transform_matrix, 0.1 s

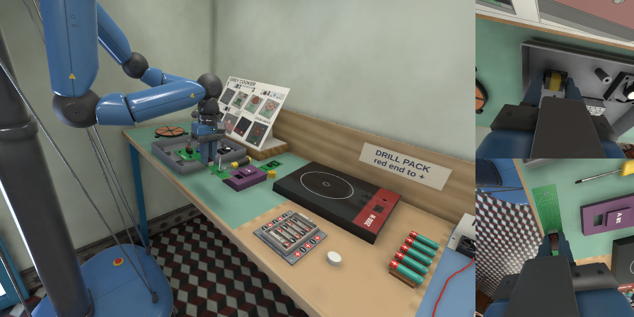R 330 -290 972, 0 -1 -100, 100 -5 0, 17. L 566 65 885, -2 1 -100, 0 -100 -1, 45. Base. Camera -45 -841 1295, 61 67 -43, 76 -65 7
right matrix: 0.052 0.999 -0.004 0.330 0.999 -0.052 -0.007 -0.290 -0.007 -0.003 -1.000 0.972; gripper: 0.017
left matrix: 1.000 -0.002 -0.019 0.566 -0.002 -1.000 0.012 0.065 -0.019 -0.011 -1.000 0.885; gripper: 0.045
base: 0.000 0.000 0.000

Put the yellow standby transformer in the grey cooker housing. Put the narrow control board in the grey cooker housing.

right matrix: 0.044 0.999 0.002 0.330 0.999 -0.044 0.001 -0.233 0.001 0.002 -1.000 0.972; gripper: 0.012
left matrix: 1.000 -0.002 -0.015 0.567 -0.002 -1.000 0.009 0.065 -0.015 -0.009 -1.000 0.917; gripper: 0.053
